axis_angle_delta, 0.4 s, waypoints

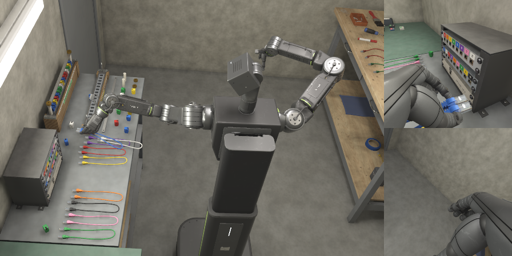R 545 -159 354, 0 0 -100, 100 0 0, 81, tips 13 -10 103, 18 89 104, 3 90 105, -11 90 102, -24 88 86. L 188 722 168, 8 65 -76, 99 -12 0, 13, tips 13 -21 104, 13 -55 105, 5 -38 52, -9 -36 47, -18 -35 43. Base. Camera -1159 343 1588, 70 -7 -71, -2 -100 8

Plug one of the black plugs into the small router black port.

right position: 0.0 0.0 0.0; rotation: 0.90 -0.22 -0.36 0.1
left position: 7.1 2.8 -5.8; rotation: -0.07 -0.02 -1.00 6.6; gripper: 0.0; thumb: 0.2 -2.3 -0.8; index: 0.3 2.2 -0.9; middle: 0.0 0.0 0.0; ring: 0.0 0.0 0.0; little: 0.1 0.1 0.1
base: 0.0 0.0 0.0
